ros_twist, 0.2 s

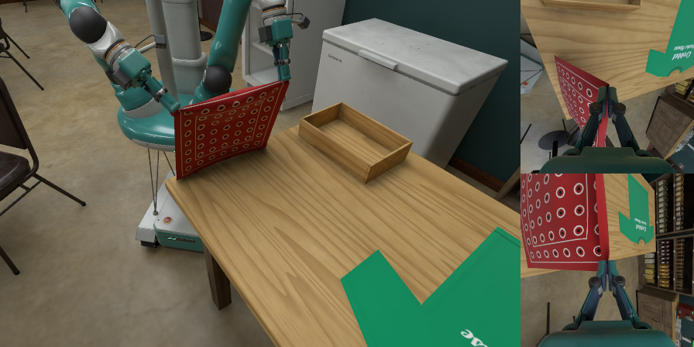R 526 223 1107, 19 75 -63, 53 47 71, 2. L 321 462 1111, 31 27 -91, 69 60 41, 2. Camera 1106 508 1470, -73 -9 -68, -15 99 3

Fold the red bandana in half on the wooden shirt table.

right_twist: {linear: {x: 0.136, y: 0.119, z: -0.124}, angular: {x: 0.39, y: -0.45, z: -0.02}}
right_gripper: {position: 0.002}
left_twist: {linear: {x: 0.136, y: 0.119, z: -0.120}, angular: {x: 0.31, y: -0.34, z: 0.00}}
left_gripper: {position: 0.000}
